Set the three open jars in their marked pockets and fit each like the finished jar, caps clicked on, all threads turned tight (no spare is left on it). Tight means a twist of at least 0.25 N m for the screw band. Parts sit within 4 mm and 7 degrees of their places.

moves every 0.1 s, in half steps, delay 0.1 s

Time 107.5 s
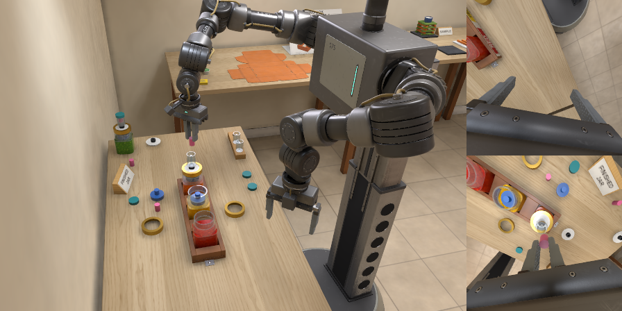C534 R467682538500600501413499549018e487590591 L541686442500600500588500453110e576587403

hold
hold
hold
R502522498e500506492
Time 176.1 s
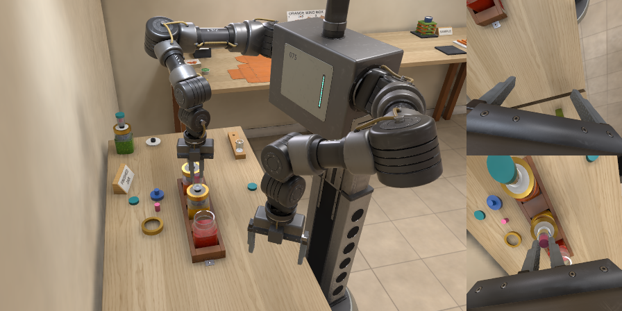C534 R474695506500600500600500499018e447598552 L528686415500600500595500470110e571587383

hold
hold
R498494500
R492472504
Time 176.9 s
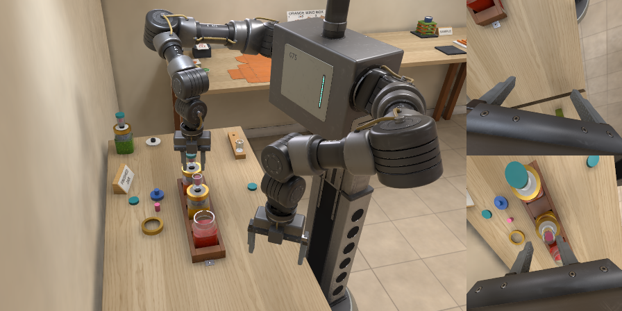C534 R468688510499600500600500503046e445592561 L529686415500600500595500470110e571586383

R416546557500486500500e482528569
R424564549500488500500e484540557
R430572546500488500500e488546546
R436574544500488500500e491544540
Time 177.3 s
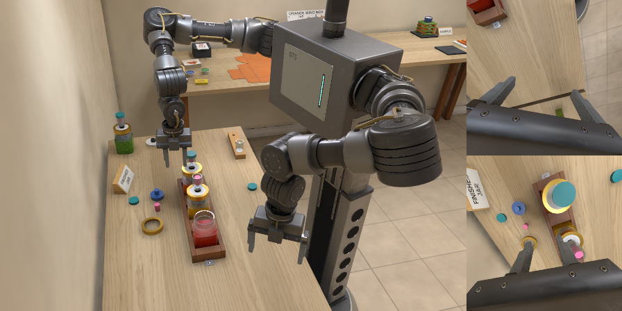C534 R452697520500600500599500512046e442598573 L528686415500600500595500470110e571586383

R436576544500488500500
R436578544500490502500
R439578542500490502500
R449566536500492502500
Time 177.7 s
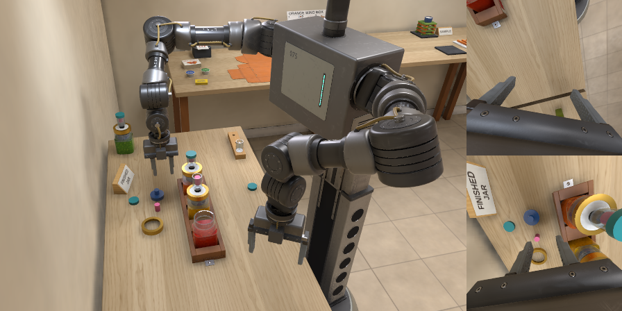C534 R440712529500600500598500519046e441608578 L528686415500600500595500470110e570586383

R461550525498494502500e501544524
R480528513e501532520
Re500516508
R500498500500500500500
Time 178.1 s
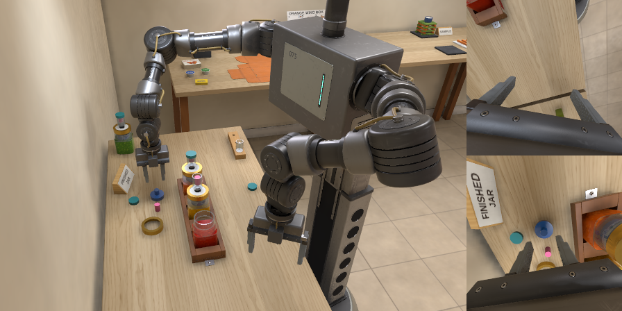C534 R433721533500600500597500523046e441615582 L528686415500600500595500470110e570586383

hold
hold
R502522500500496500500
R504546502500492500500
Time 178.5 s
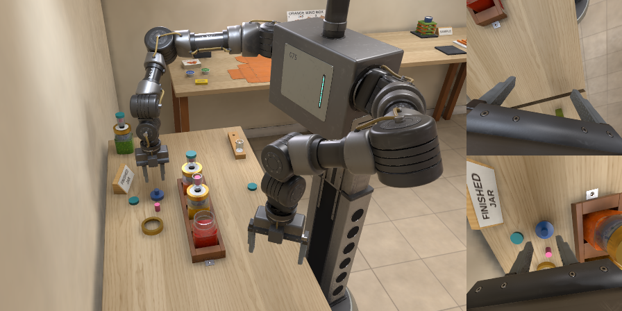C534 R433721533500600500597500523046e441615581 L528686415500600500595500470110e571586383

R504562502
R500560500
R500548500
R502534500500500500467
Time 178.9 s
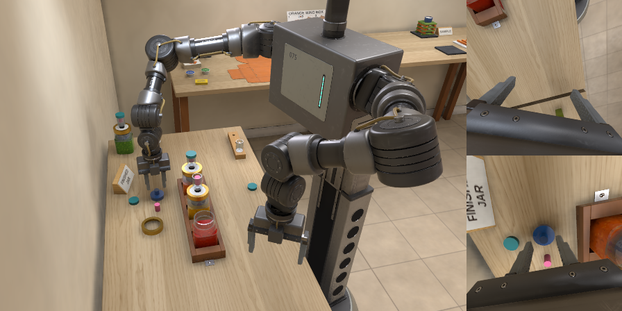C534 R434733533500600500596500526046e442623579 L528686415500600500595500470110e571587383

R502516500500504500500
R500506500500506500500
R500500500500506502500
hold
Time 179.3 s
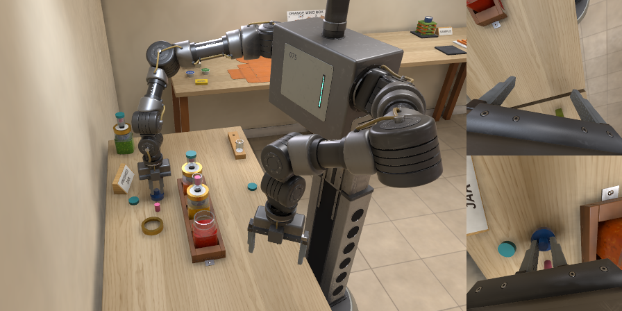C534 R434736533500600500597500524017e443625578 L528686415500600500595500470110e571586383

hold
R500500500500500498494
hold
R500500500500500500500
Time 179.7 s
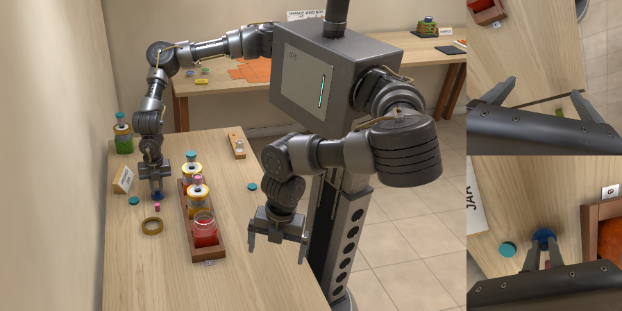C534 R434736533500600500597500523017e443625578 L528686415500600500595500470110e571587383

hold
hold
R500468498
R502438492
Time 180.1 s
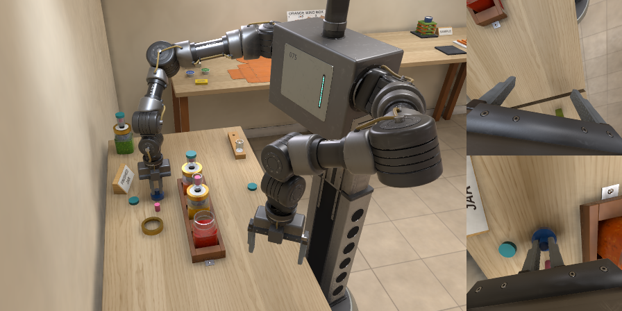C534 R434736533500600500597500523017e442624579 L528686415500600500595500470110e571587383

R507416466e492444486
R518420439e497450460
R525432413e502462432
R533446403e509468422
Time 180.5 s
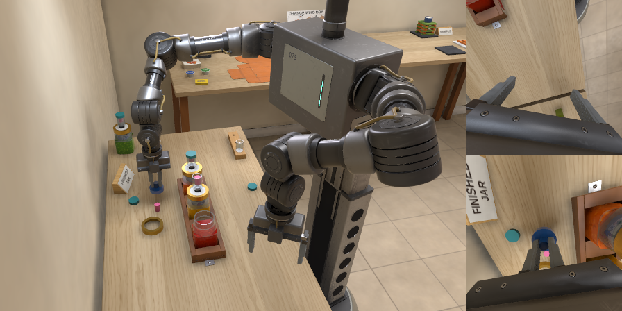C534 R436720526500600500597500523017e442615573 L528686416500600500595500470110e571586383

R539456401
R545456403500498500500
R553456408
R559454412
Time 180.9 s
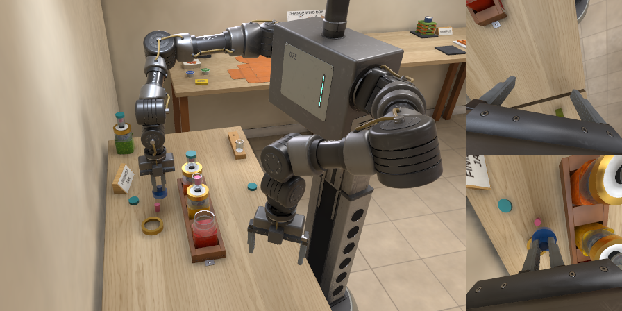C534 R444711506500600500597500524017e445610557 L528686415500600500595500470110e570586383

R567456416
R571456420e529476427
R579462427500498500500e530476429
R584466429e537482427
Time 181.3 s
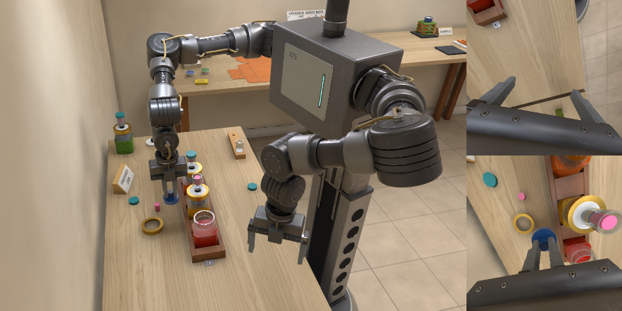C534 R457703490499600500597500524017e450606542 L528686415500600500595500470110e570586383

R592474435e538488429
R594482441
R584490455e536494443
R567494466500498498500e534484453
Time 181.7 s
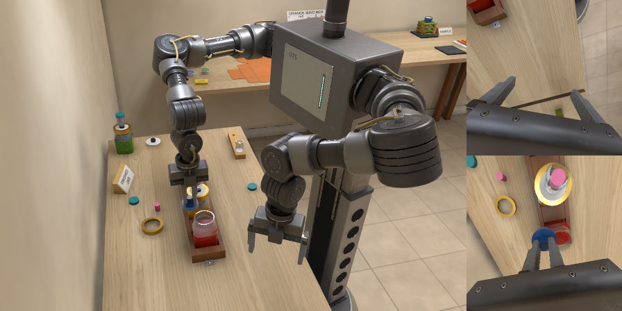C534 R475698477499600500597501525017e458605529 L528686415500600500595500470110e570586383

R537496481e519480475
Re510488488
R500498500
hold
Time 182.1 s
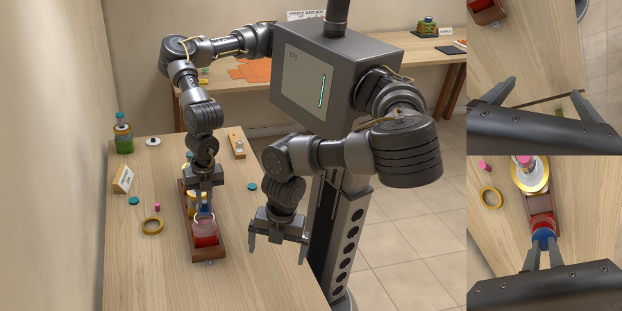C534 R481698474500600500597500526017e461602525 L529686415500600500595500470110e571587383

hold
hold
R500520502
R498540502
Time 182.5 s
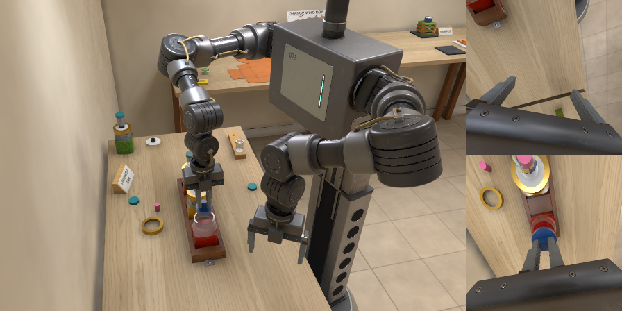C534 R481698474500600500597500526017e461603525 L528686415500600500595500470110e571587383

R498544504
R498534500
R498532500
R500538500
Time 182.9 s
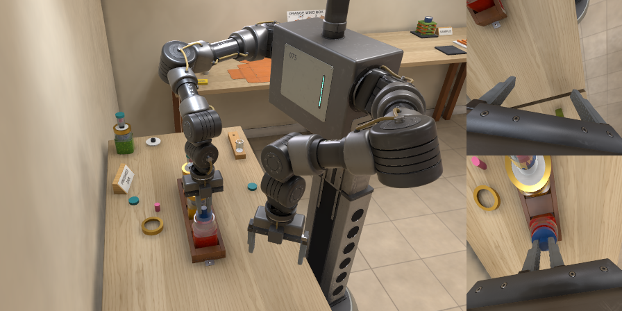C534 R481706474500600500597500526017e462609525 L528686415500600500595500470110e571587383

R500542502
R500544500
R500538500
R500526500
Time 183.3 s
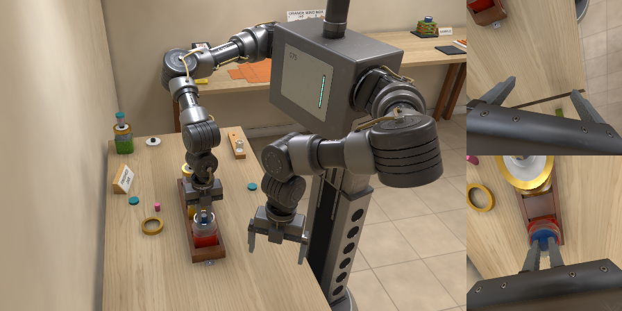C534 R481714474500600500597500525017e463615524 L528686415500600500595500470110e571587383

R502512502
hold
hold
R500500500
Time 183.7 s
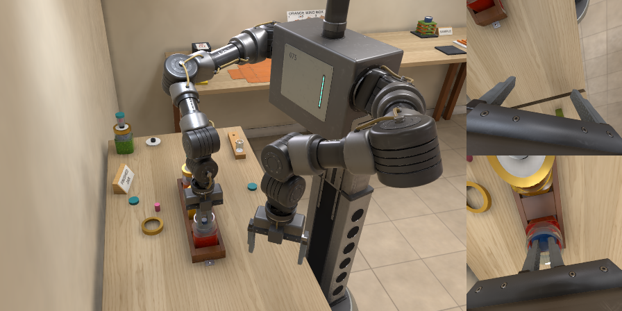C534 R481717475500600500597500526017e463616524 L528686415500600500595500470110e571587383

hold
R500502500500500502510
R500502500500500502507
hold
hold
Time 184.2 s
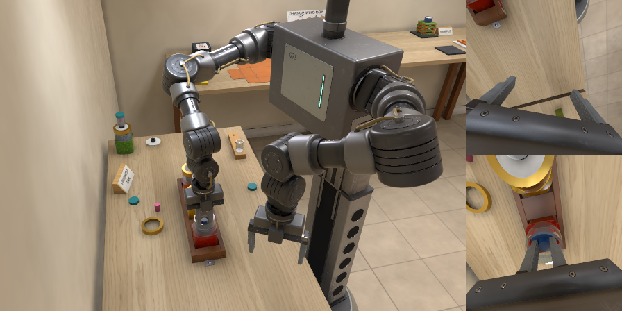C534 R481717475499600500597500525024e463617523 L528686415500600500595500470110e571587383

R500482500
R500452500e494464506
R482432505e486446514
R451434514500496500500e475446529
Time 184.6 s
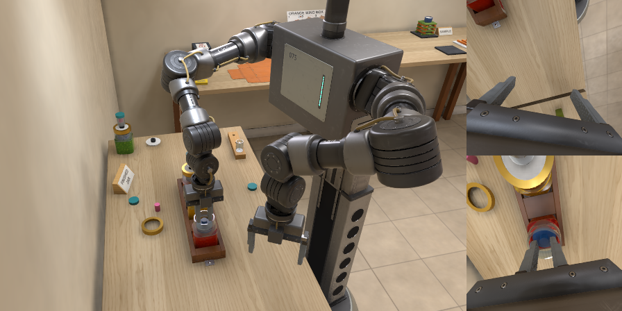C534 R480710475499600500597501526024e462611524 L528686415500600500595500470110e571586383

R421456523500492498540e467458543
R405484531500490498540e468474545
R397508538500490500540e470492545
R396520544500490500534
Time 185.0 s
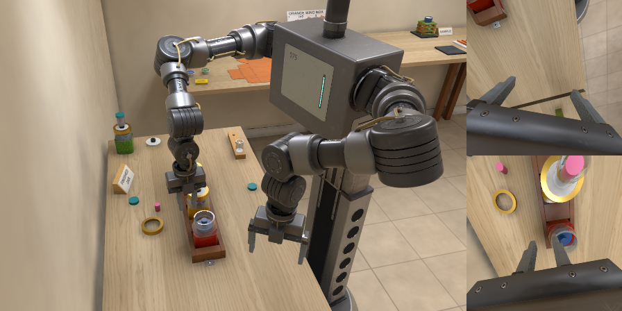C534 R463705480500600500595500531045e456605533 L528686415500600500595500470110e571586383

R402528551500490500500
R408532555500490500500
R412536559500490502500
R414536563500490502500
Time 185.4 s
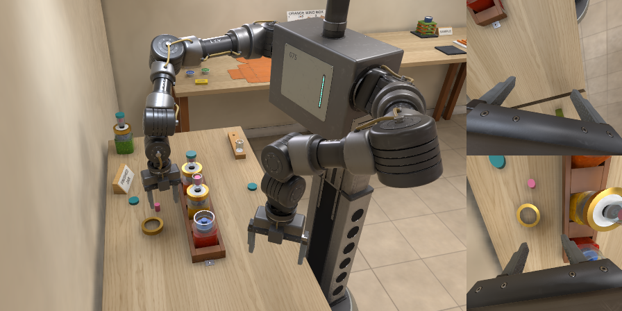C534 R444711491500600500593500538065e450609542 L528686415500600500595500470110e571586383

R418536567500490500500
R422536571500490500500
R425536575500490500500
R431536580500490502500e484530559
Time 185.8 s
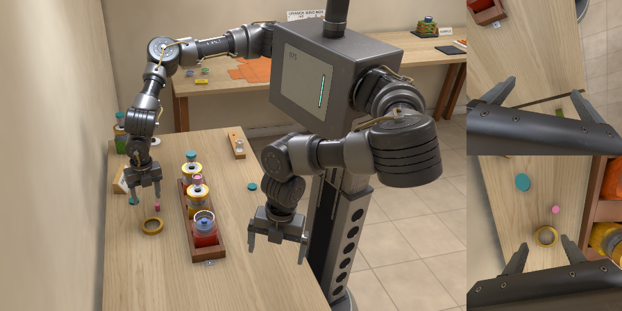C534 R428718504500600500590500544065e447613552 L528686415500600500595500470110e571586383

R437536584500490502500e484536563
R439536590500490502500e486534566
R447534582500490500500e490524550
R458526569500492500500e495518542
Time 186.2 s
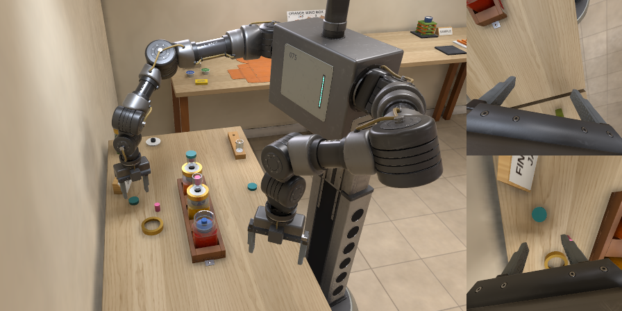C534 R416725521500600500586500551065e444619563 L528686415500600500595500470110e571586383

R475516543500494500500e497516528
R489506520
hold
hold
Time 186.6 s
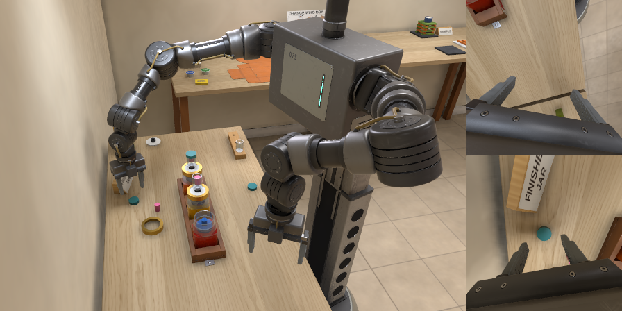C534 R413727527500600500585500553065e443621567 L528686415500600500595500470110e571586383

hold
R500500500
hold
R500510500500498500500
R500530500500496500500
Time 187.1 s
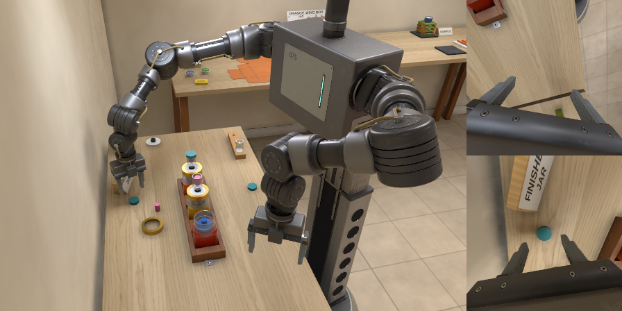C534 R413728527500600500585500553065e444622566 L528686415500600500595500470110e571586383

R502548498500494500500
R500556500
R500550500e514546490
R500538502500498500500
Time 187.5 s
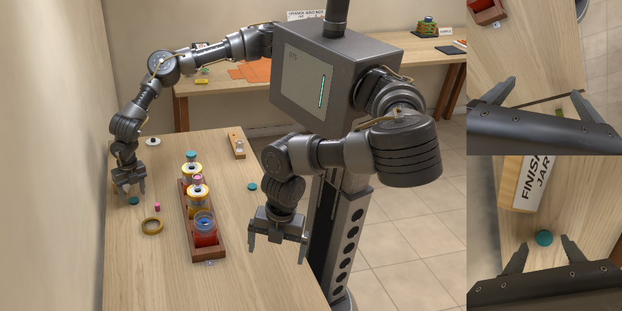C534 R413738526500600500583500555065e446630563 L528686415500600500595500470110e571586383

R500522500500500500463
R500510498500506502500
R502504500500508502500
hold
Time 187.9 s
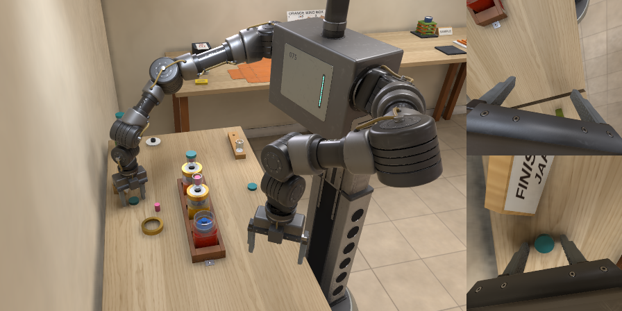C534 R413741526500600500585500553048e447633562 L528686415500600500595500470110e571586383

hold
hold
hold
hold
R502464498500500500490
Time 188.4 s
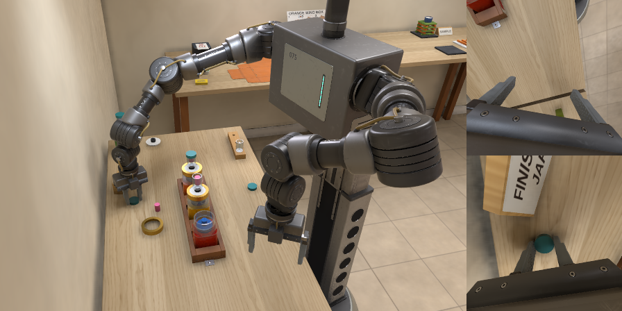C534 R413741527499600500585500553036e447633563 L528686415500600500595500470110e571586383

R508430496500498500500
R528404489498490500500
R557404484500482498500
R577406477500476498500
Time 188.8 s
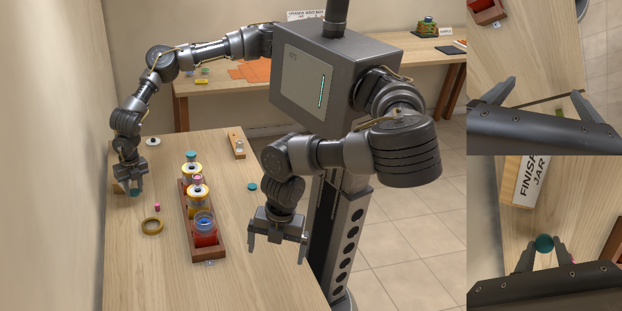C534 R418725525499600500582501558036e443621570 L528686415500600500595500470110e571587383

R587414473502474498500
R591422471500472498500e496438504 Le500502500
R591422469500470498500
R593422469500470498500
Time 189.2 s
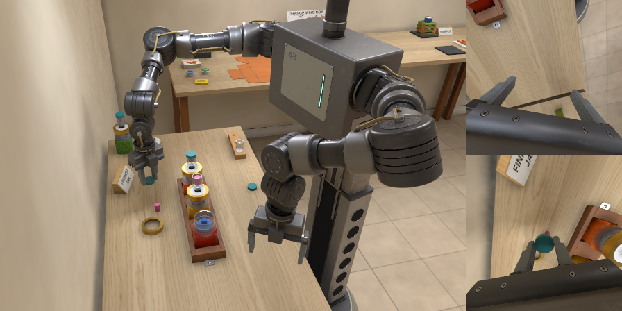C534 R435709519499600500570501572036e442608572 L528686415500600500595500470110e571587383

R595422469502470500500
R595422469502470500500
R595426469500470498500
R599438465500468498500
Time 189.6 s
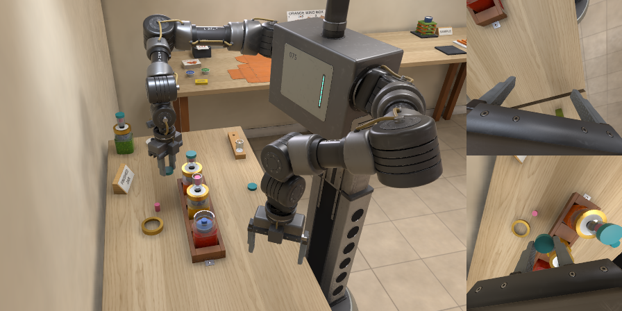C534 R453694513499600500554501584036e443598567 L528686415500600500595500470110e571587383

R603454466502468498500e518460441
R595472467502470498500
R577486475500476498500
R547496486500486500500
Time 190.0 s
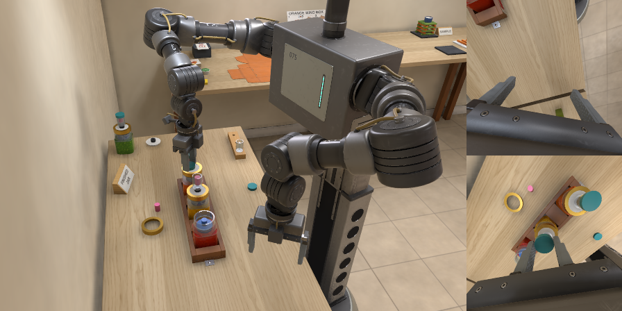C534 R472687507500600500536500593036e446593556 L529686415500600500595500470110e571587383

R518500495500494500500
hold
hold
hold
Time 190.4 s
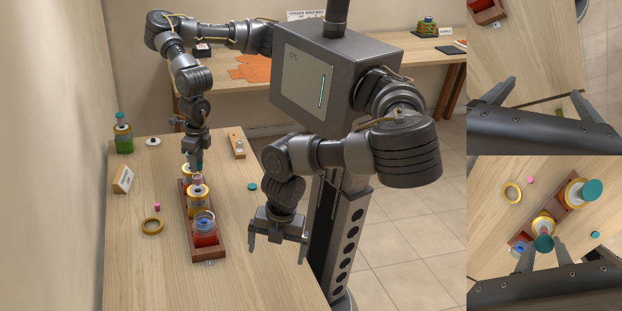C534 R474687506500600500533500594036e447593554 L528686415500600500595500470110e571587383

hold
hold
hold
R500500500
